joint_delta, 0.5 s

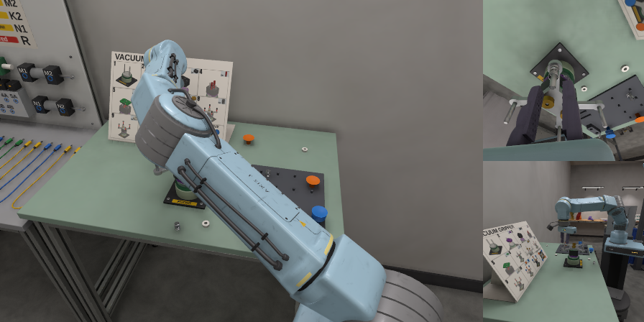R joints 5 66 -66 57 26 101 107, 650 -312 169, 1 0 -100, -24 -97 0, 26. Torso joints 562. Base. Camera 149 261 651, 35 -70 -62, -89 -46 2

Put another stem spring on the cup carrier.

R511429499667490428390499
